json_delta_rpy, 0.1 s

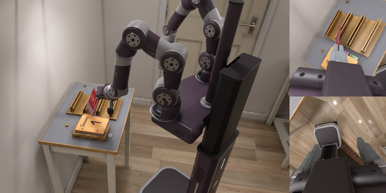R 349 -220 217, 0 0 -100, 0 -100 0, 94. L 416 249 199, 75 -13 -65, -51 -74 -45, 2. Base. Camera -404 932 1018, 49 -63 -61, -76 -65 5

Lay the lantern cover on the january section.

{"right": {"position": {"x": -0.1, "y": -0.3, "z": -0.1}}, "left": {"position": {"x": 0.8, "y": 4.3, "z": -3.3}, "rotation": {"roll": 3.4, "pitch": -0.6, "yaw": 2.6}, "grip": 0.00}}
